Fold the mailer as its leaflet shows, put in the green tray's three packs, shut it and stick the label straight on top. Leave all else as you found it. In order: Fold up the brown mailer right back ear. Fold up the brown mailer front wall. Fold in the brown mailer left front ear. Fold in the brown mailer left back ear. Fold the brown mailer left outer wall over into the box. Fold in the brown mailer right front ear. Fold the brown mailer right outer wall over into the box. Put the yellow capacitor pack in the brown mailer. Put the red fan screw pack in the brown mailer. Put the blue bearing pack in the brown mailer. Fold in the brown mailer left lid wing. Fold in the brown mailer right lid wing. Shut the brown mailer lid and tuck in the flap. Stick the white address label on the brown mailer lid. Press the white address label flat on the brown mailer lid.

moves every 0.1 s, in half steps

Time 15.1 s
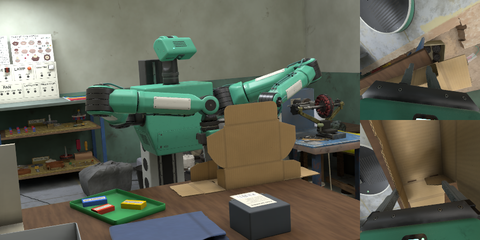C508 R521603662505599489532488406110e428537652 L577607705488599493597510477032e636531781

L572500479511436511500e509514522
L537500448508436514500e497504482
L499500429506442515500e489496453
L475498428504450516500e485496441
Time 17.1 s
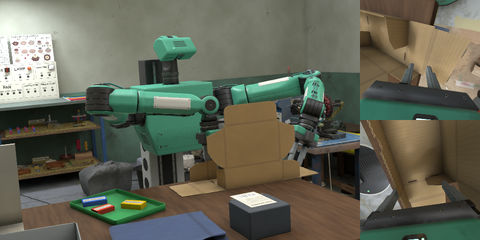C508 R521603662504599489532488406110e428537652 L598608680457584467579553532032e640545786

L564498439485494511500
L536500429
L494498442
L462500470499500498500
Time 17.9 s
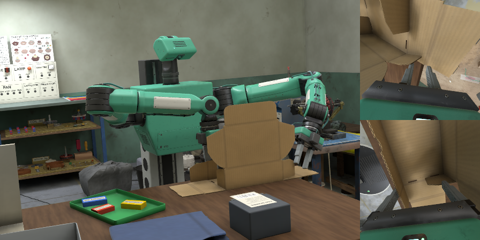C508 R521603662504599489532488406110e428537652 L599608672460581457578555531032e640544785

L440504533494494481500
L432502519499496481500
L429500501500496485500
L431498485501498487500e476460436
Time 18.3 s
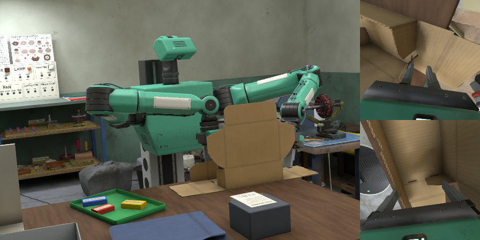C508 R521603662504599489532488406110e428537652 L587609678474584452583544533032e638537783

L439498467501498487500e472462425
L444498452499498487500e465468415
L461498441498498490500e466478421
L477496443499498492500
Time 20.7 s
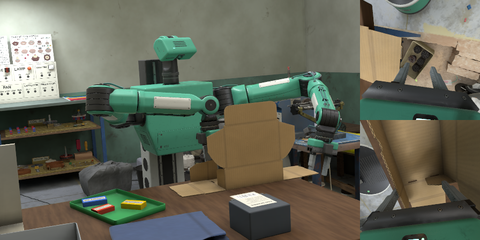C508 R521603662504599489532488406110e428537652 L620624696476597491590526535054e641546789

L482476492
L484462493
L485454495499500503500
L477452490497500508500
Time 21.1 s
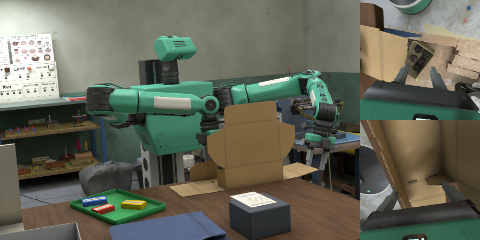C508 R521603662504599489532488406110e428537652 L618617695476597491590526535053e640544790

L469456487495500513500
L462466485495500513500e498492494
L456476483496500512500
L451486481496500510500
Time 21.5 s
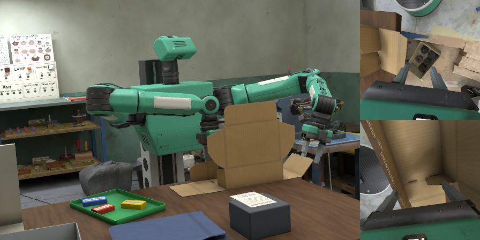C508 R521603662504599489532488406110e428537652 L613610693469594488588533534053e640542789

L450486479495500513500
L444478480492500518500
L439468477492500523500e498504486
L431464474494500518500e495492478
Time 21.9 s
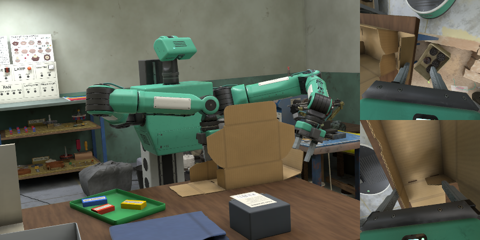C508 R521603662504599489532488406110e428537652 L603606689459590484584544533054e640543787

L433466473497500508500e492484469
L433470473e489482463
L433478473e488484460
L431488474e486484456
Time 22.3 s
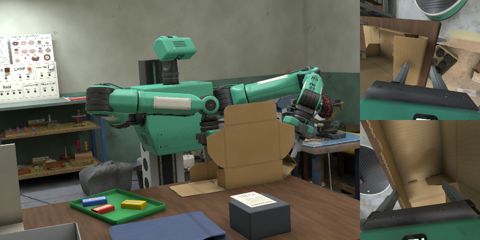C508 R521603662504599489532488406110e428537652 L587599683454587482581549532054e638539781

L431496474e485488452
L431508474e484492450
L438516476e485498452
L458522481495498493500e486490465
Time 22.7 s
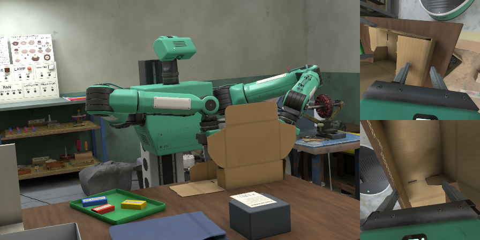C508 R521603662504599489532488406110e428537652 L574600678454587482581549532054e635537771

L474524485491494484500e486480476
L489526489489490474500e483468479
L496524491490490470500e483468479
L500526489486490471500e484470483
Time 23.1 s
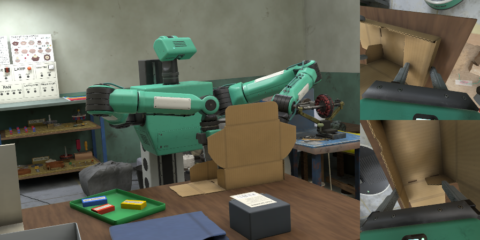C508 R521603662504599489532488406110e428537652 L571604676469591474586539533054e632531768

L504530488481490475500e486474486
L509528490479490474500e489484489
L512524493477492470500e495502489
L517518495478492468500e498506490
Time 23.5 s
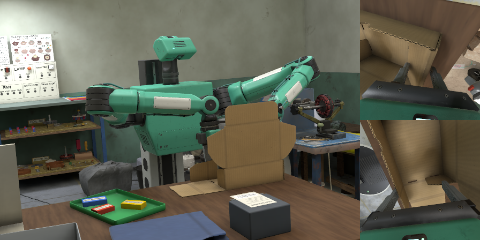C508 R521603662505599489532488406110e428537652 L572609674489591459590527535054e630528766

L520516496478492468500e494502485
L516520496487496473500e492498480
R495516504 L507524497498498479500e485498469
R496508506 L504528498504498483500e483500464
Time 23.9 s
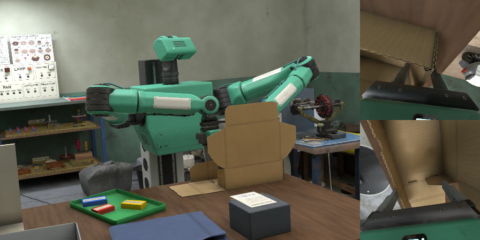C508 R521603662505599489532488406110e428537652 L575613673507587451593513536054e628528762

R496500506 L500526500504500483500
R497498508 L500522500
L498520501501498493500
hold
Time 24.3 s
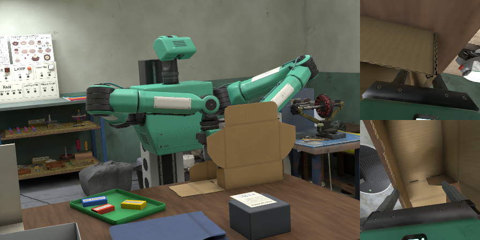C508 R521602663503600491533490406110e429536652 L575615673512587453593506535054e626526759

hold
L508506503499498492460e502516495
L514498507501498487460e509522501
L514496507499498487460e507518501
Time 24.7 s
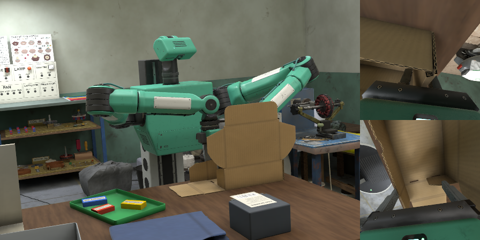C508 R521602663503600492533491406110e428537652 L576615674514588454594504535035e627528759

L510498503494500492476
L505512496485500491500
L504524490477502490500
L504530490479504491500
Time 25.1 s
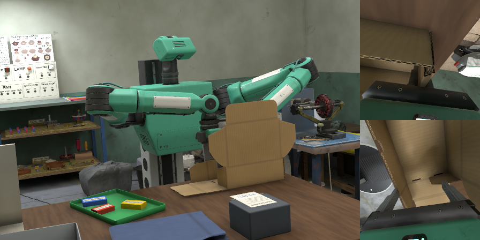C508 R521601663503600492533491406109e428536652 L577614674519586452593500537009e627529759

hold
hold
hold
hold
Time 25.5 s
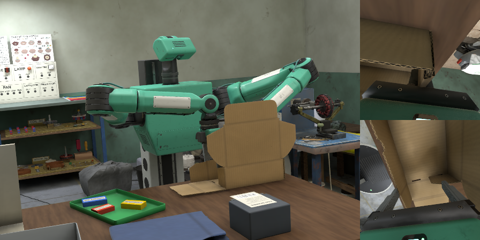C508 R521601663503600491532491406109e428536652 L577614672518585450594500534009e627529758

L505532507487496495509
R501506497
L505530507487498495509
L504528505487500495509
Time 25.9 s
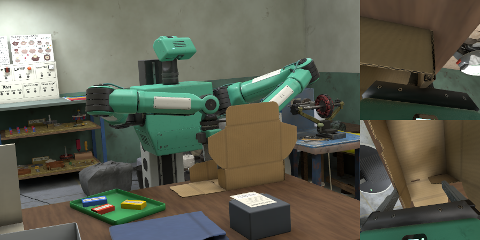C508 R521602663503600492533491406109e429537652 L577614672519584450593501536010e627530758

L504528505489500494509
L504528505489500494509
hold
hold
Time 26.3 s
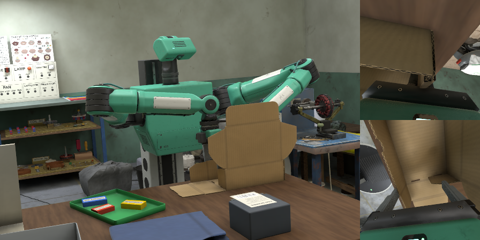C508 R521602663503600492533491406110e428537652 L577614672519584449593501536010e627530758

L504530505
L505534507
hold
hold
